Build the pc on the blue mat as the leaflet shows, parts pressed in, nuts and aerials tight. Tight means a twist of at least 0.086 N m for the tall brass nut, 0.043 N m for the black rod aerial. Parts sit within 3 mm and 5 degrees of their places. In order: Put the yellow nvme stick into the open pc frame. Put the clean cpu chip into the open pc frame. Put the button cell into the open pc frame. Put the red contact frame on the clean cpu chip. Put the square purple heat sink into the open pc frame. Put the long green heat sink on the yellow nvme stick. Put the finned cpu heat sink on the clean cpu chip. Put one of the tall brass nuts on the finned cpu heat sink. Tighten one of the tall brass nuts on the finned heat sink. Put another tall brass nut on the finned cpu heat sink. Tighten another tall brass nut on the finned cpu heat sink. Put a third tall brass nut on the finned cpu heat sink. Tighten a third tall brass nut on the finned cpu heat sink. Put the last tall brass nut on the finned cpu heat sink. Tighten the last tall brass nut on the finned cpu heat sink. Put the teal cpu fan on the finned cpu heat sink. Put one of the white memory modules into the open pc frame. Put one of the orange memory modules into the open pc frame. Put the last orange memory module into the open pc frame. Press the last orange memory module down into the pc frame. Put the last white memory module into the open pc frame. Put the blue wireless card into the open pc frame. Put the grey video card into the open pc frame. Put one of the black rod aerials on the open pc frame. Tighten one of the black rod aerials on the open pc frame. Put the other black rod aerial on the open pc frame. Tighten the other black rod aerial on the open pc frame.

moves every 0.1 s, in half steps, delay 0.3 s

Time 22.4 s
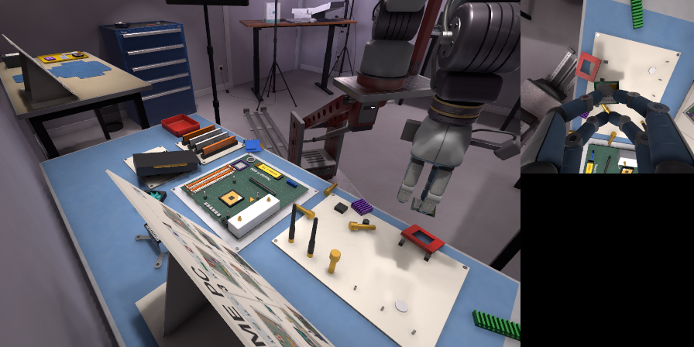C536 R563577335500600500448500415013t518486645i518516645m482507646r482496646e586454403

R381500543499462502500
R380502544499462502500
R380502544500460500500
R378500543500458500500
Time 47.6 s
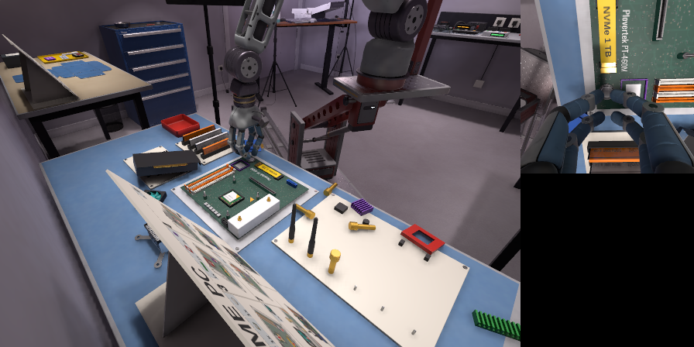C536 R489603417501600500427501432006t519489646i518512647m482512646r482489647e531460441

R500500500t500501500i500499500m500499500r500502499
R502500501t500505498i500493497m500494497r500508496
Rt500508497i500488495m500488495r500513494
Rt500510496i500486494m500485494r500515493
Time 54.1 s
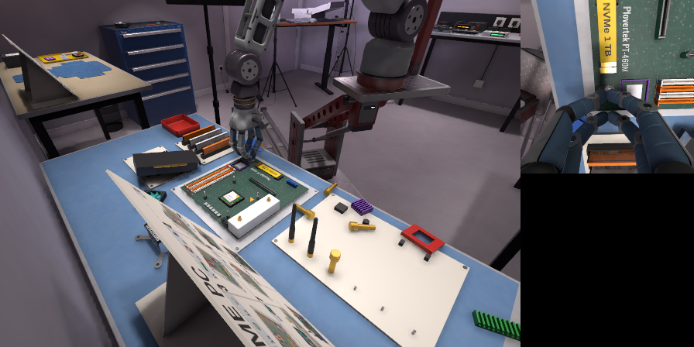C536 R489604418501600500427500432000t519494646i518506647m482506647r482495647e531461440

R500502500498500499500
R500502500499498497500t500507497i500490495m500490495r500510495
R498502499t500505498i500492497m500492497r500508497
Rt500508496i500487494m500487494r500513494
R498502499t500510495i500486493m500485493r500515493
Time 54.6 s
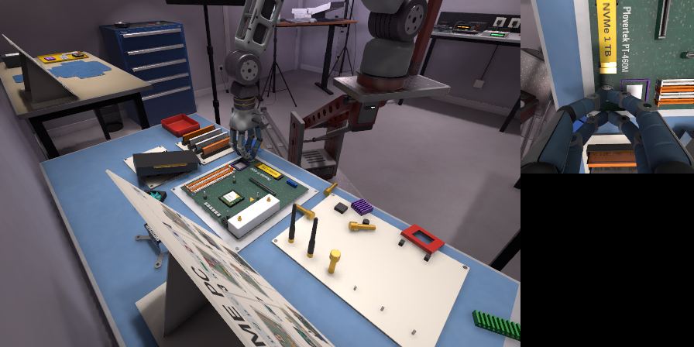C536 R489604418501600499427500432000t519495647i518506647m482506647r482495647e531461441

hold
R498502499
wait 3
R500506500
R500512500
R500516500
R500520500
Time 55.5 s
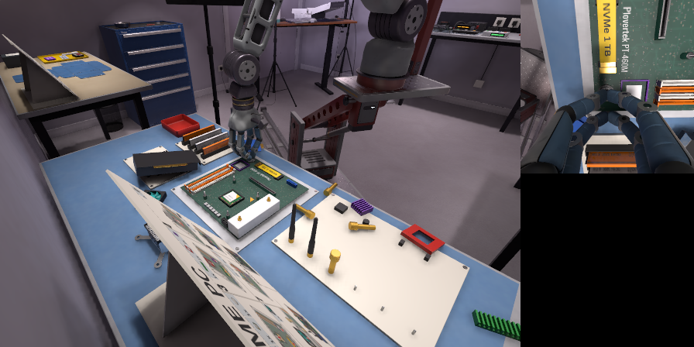C536 R488604417502600500428501431000t519495646i518506646m482506647r482495647e530462441

R500526500
R500530500
R500532500
R498502499500500500500
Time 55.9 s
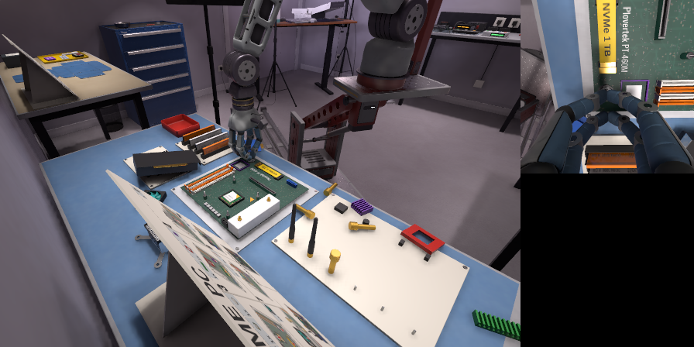C536 R488605417502600499428501431000t519495646i518505646m482506647r482495647e530462441

R500500500
hold
hold
hold
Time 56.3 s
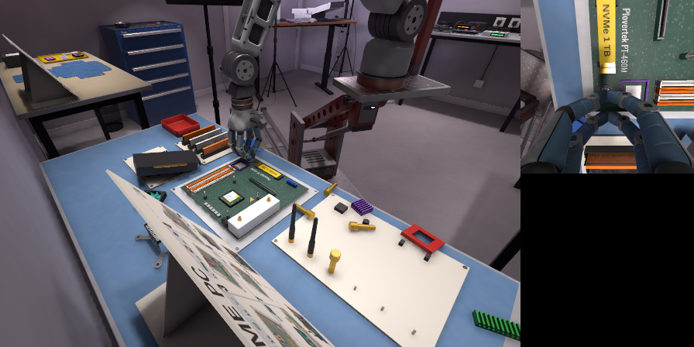C536 R488604417503600498428501431000t519495646i518506646m482506647r482495647e530462441

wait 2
R502506501501502503500
R502512501
R502518501
R500524500
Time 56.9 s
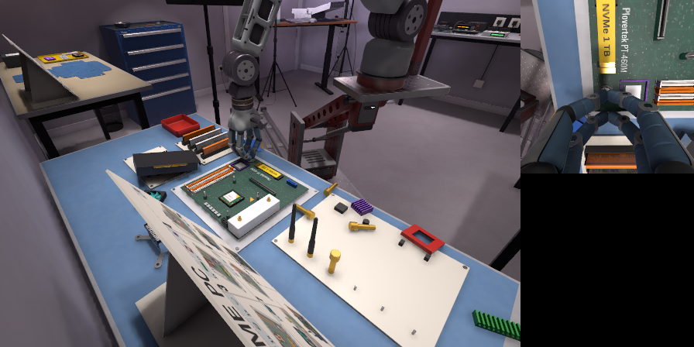C536 R488605417503600499428501431000t519495646i518506646m482506647r482495647e530462441

R502526501i500486494
hold
hold
R502526501
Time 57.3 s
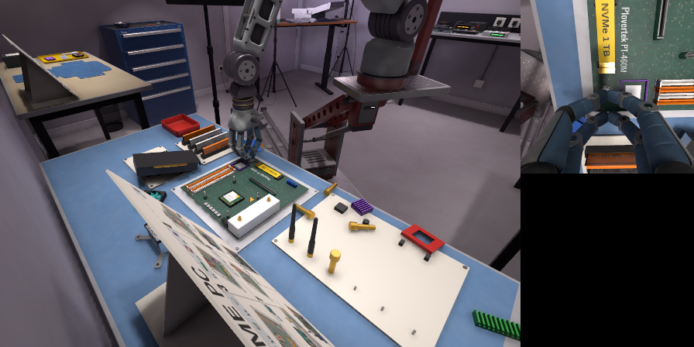C536 R488605417502600498427500431000t519495646i518506646m482506647r482495647e530462441

R502532501
R502536501
R502536501503500502500
R502538501
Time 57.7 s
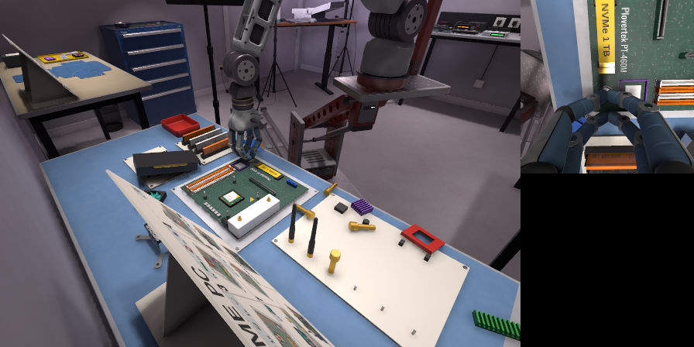C536 R488605417502600498427500431000t519495645i518506645m482506647r482495647e530462441

hold
hold
R502540501
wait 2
R503522499506500506500t500509497i500487495m500486493r500514493
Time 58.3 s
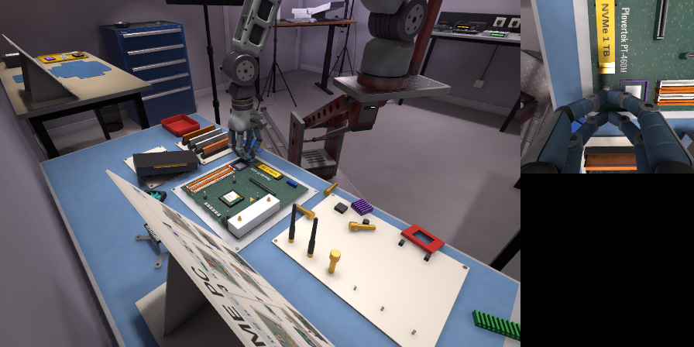C536 R488605417503600498427501431000t519495645i518506645m482506647r482495647e529462441

R504506500507500508500t500502499i500495498m500494496r500505496
R504498500t500490501i500508501m500508499r500491499
R502490501t500483502i500516502m500516500r500483500
R500480500t500484502i500516502r500483501
R500476500i500511501
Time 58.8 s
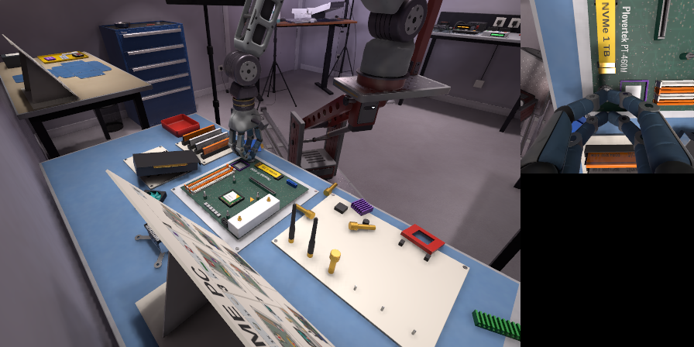C536 R488605417500600500428500431000t519494645i518506645m482507646r482495646e530462440

R501478498t500497500r500495500
R501480498m500502500
hold
hold
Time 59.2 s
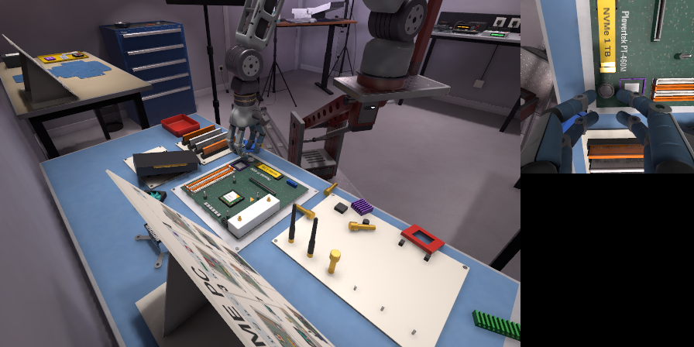C536 R488601417499600501427500431028t519477647i518522647m482522647r482478647e532459441

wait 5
R501500498
R505500496 B500500497
R509500492499498502500 B501500494
R515500490499496502500 B501500491
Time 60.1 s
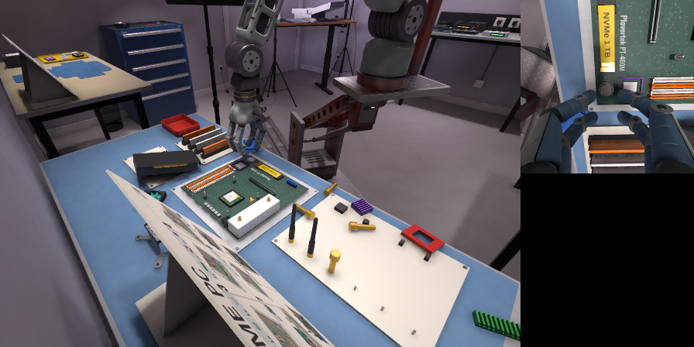C536 R489599417499600501427500431030t519477647i518523647m482523647r482477647e534457441

R520500486500496500500 B501500488
R524500482500494500500 B501500485
R529500477500492500500 B502500483
R532500477500492500500 B503500481
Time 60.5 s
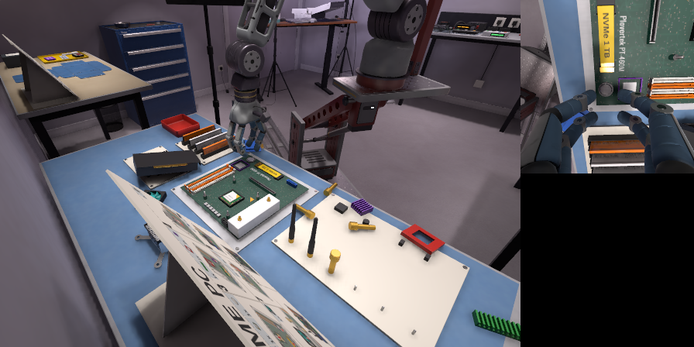C536 R489599417498600500427499431030t519477647i518523647m482523647r482477647e533457441

R533500475500492500500 B503500480
R536500472501492498500 B502500478
R536500472501492498500 B502500477
R536500472500492500500 B502501477
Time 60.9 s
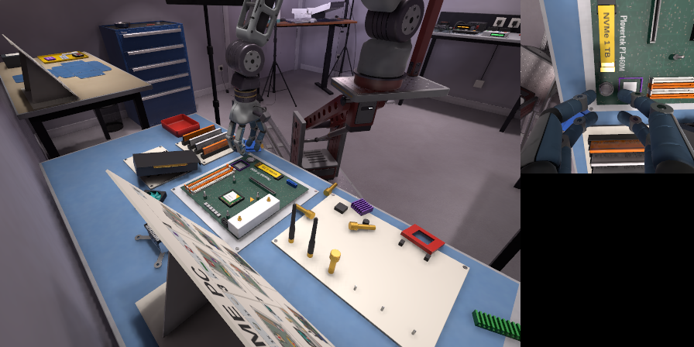C536 R489599417498600500427499431030t519477647i518523647m482523647r482477647e531455440

R536500472500490500500 B503501478
R536500472500490500500 B503500478
R534502473498492499500 B502500478
R533500478498492499500 B502500480
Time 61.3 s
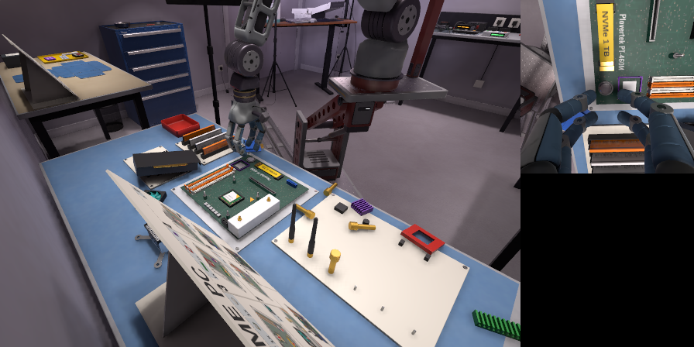C536 R488599417499600501427500432030t519477647i518523647m482523647r482477647e529454439

R529500477500492500500 B502500482
R525500480500494500500 B502501484
R521500484500496500500 B501501487
R517500487500496500500 B501500489
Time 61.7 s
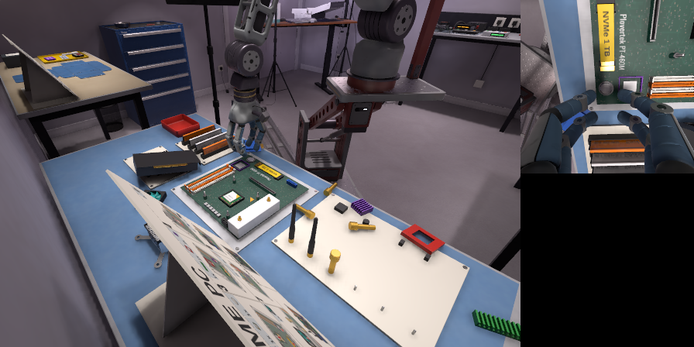C536 R488599417499600500427499431030t519477647i518523647m482523647r482477647e526453438

R513500489 B501500492
R507500495500498500500 B500500495
hold
R500500500
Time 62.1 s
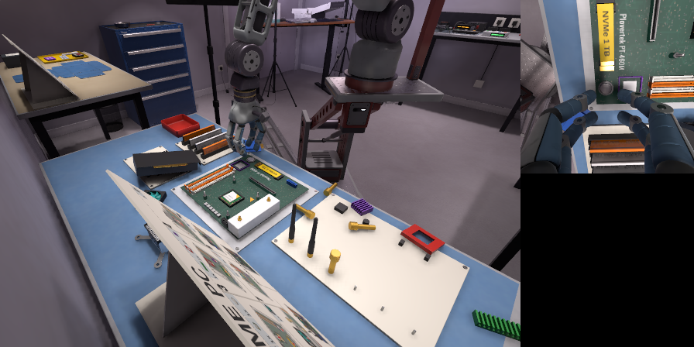C536 R488599417499600501427499432030t519477647i518523647m482523647r482477647e525452437

hold
hold
hold
hold
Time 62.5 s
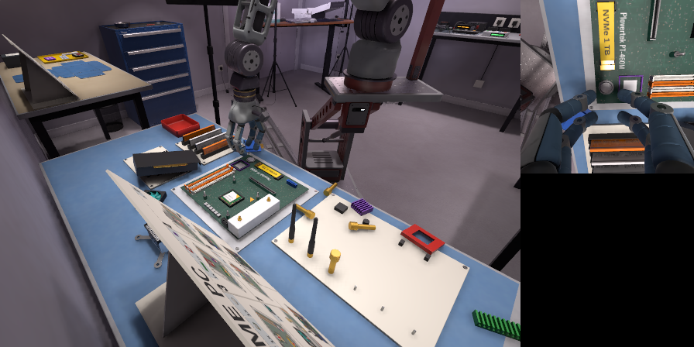C536 R488599418499600501427499431030t519477647i518523647m482523647r482477647e525452437

hold
Re504500500
R500498500
Re509502500
Re511502501
Re512506500
Re512504502
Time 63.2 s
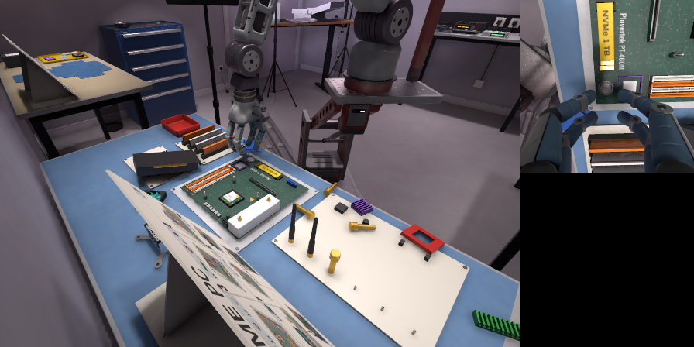C536 R488599417499600501427499432030t519477647i518523647m482523647r482477647e525452437

Re515506502
Re517508503
Re519510504
R499498502e521510503
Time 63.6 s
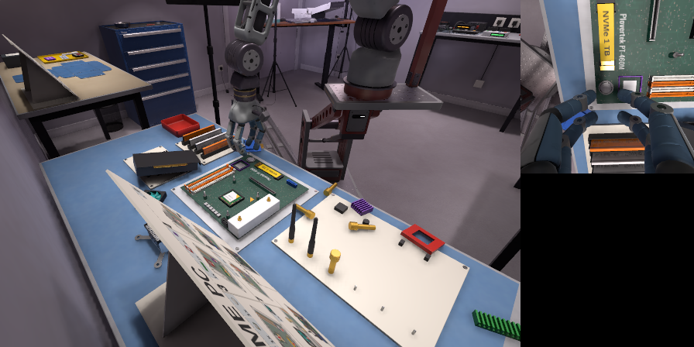C536 R488599417499600500427499431030t519477647i518523647m482523647r482477647e528453438

Re523512504
Re525514505
Re526516503
Re526516503
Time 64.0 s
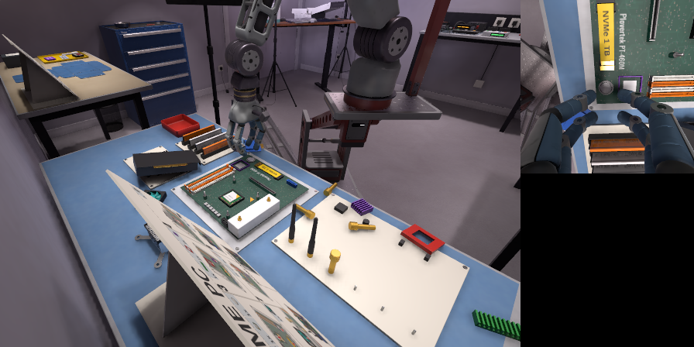C536 R488599418499600500427499432030t519477647i518523647m482523647r482477647e532455438

R498498499e526516503
Re526518503
Re526520503
Re528520504
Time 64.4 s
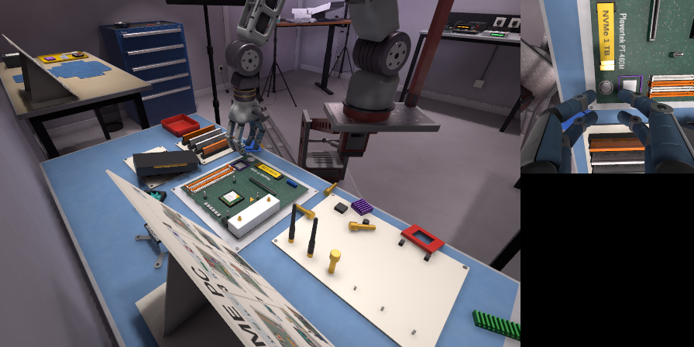C536 R488599418499600500427499432030t519477647i518523647m482523647r482477647e537458439

Re528522504
Re528524504
Re528524504
Re528524504
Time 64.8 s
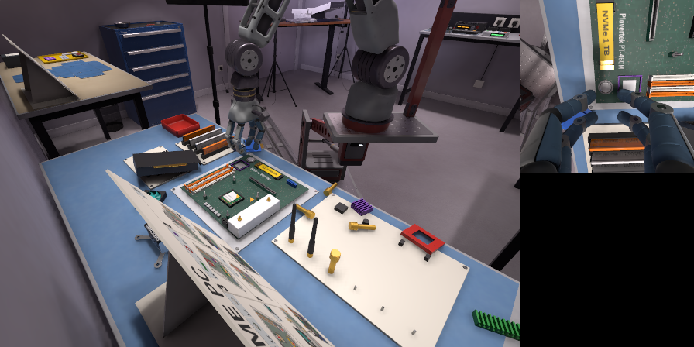C536 R488599418499600501427499432030t519477647i518523647m482523647r482477647e543462440

Re526526503
Re526526503
Re525528505
Re525528505
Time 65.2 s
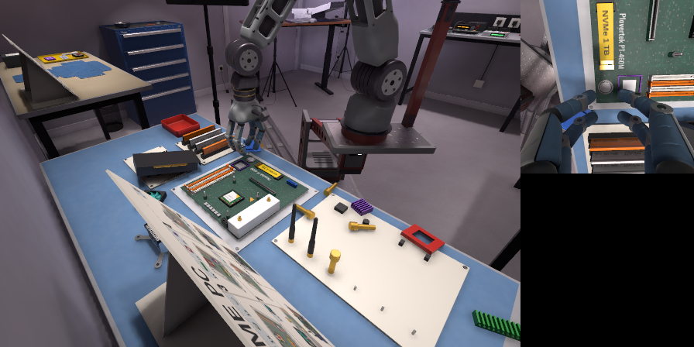C536 R488599418498600501427499432030t519477647i518523647m482523647r482477647e549467441

R500502500e523530504
Re523530504
Re523530504
Re519524504
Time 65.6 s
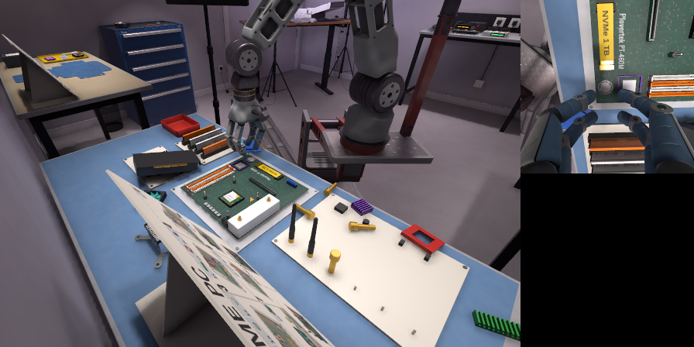C536 R488599418499600501427499432030t519477647i518523647m482523647r482477647e554473442

Re512518502
Re511516501
R499502497
Re506512501
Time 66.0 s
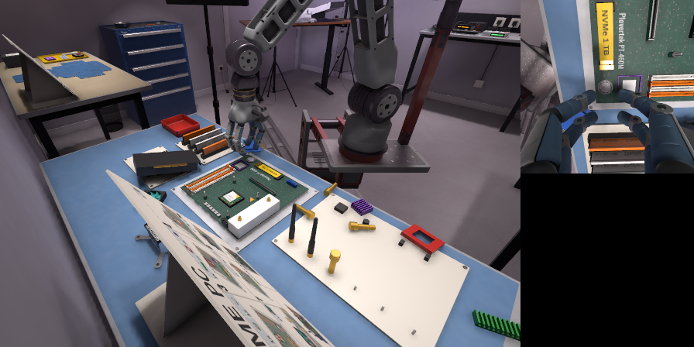C536 R488599418499600501427499432030t519477647i518523647m482523647r482477647e559479443

hold
hold
hold
hold
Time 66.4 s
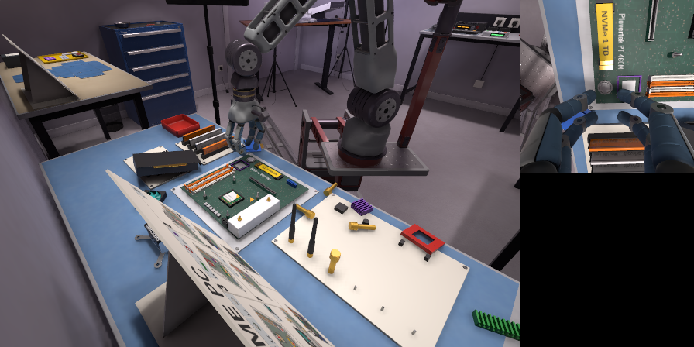C536 R488599417499600501427499432030t519477647i518523647m482523647r482477647e561482443

R524502482499504502500t500499500i500501500m500501500r500498500
R550502462497508501500t500495500i500505500m500505500r500495500
R571500444496510502500t500492500i500508500m500508500r500492500
R582500434496512502500t500490500i500511500m500511500r500490500
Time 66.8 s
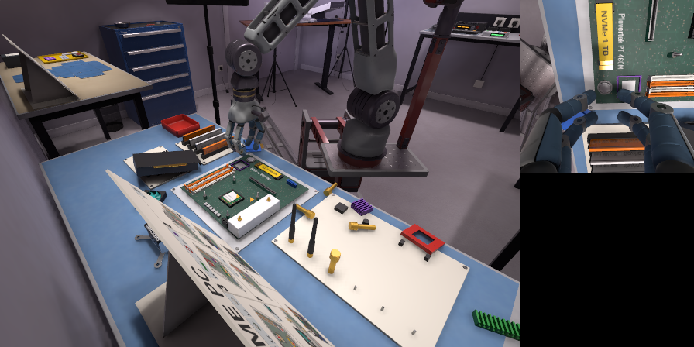C536 R488599417499600501427499432030t519477647i518523647m482523647r482477647e561482443

R590500427496512502500t500489500i500511500m500511500r500489500
R593500426495512501500t500491500i500510500m500510500r500490500
R594500425494508503500
R594500425495506501500
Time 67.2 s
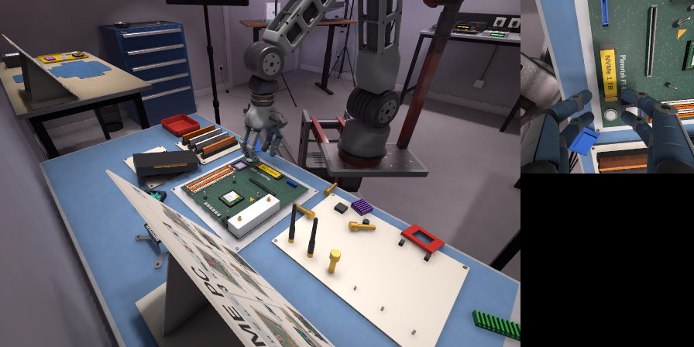C536 R502599406496600499422497437045t519469647i518530647m482530647r482470647e570480442

R594500425495504501500
R594500425495502501500
R594500425495500501500
R595500423496500502500
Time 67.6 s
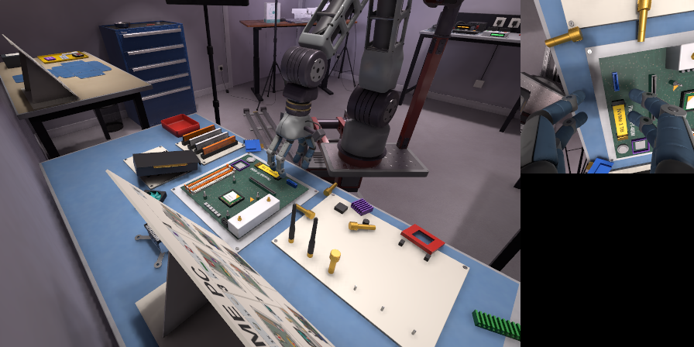C536 R521599390494600496418493443063t519461647i518539647m482540647r482461647e580478442

R595500423496500502500
R595502423495498501500
R594500425495498501500
R594500425495500501500
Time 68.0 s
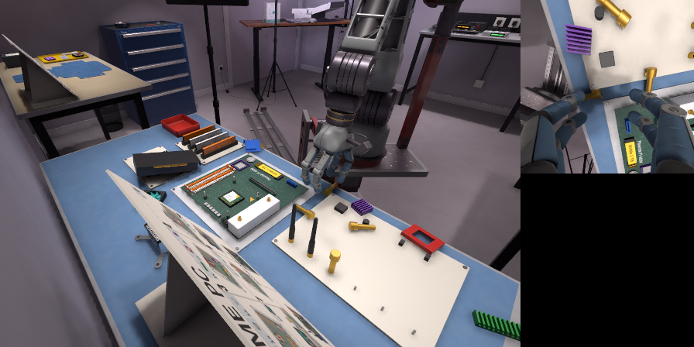C536 R541599374491599494418489444063t519461647i518540647m482540647r482460647e585478441

R594500425495502501500
R594502425495502501500
R586502429495502501500
R576502440496504500500
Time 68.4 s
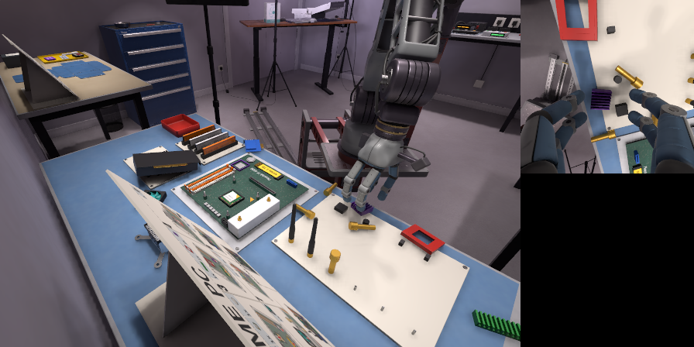C536 R561599358488599491419485444063t519461647i518540647m482540647r482460647e588478435

R559504453497506501500
R542506466497504501500
R523506481
hold
